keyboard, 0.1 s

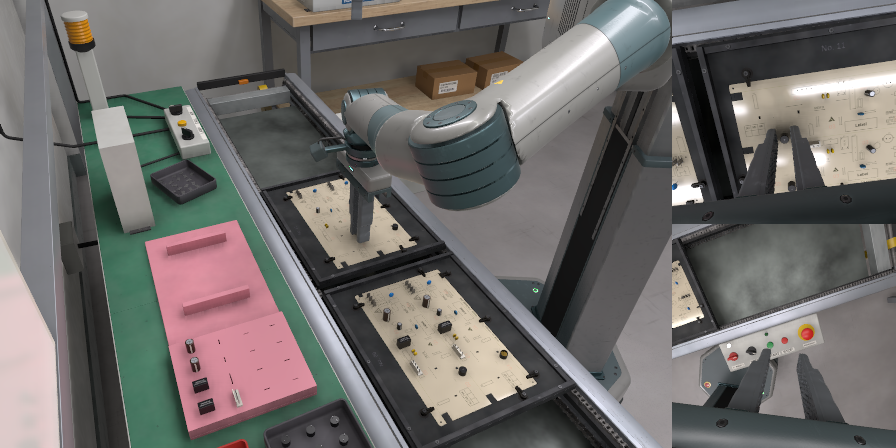R 53 376 1291, 0 100 0, 4 0 100, 36. L 54 654 811, 0 100 0, -42 0 91, 18. Base. Camera 662, 1 62 79, 100 -1 0

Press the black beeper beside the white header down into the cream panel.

-
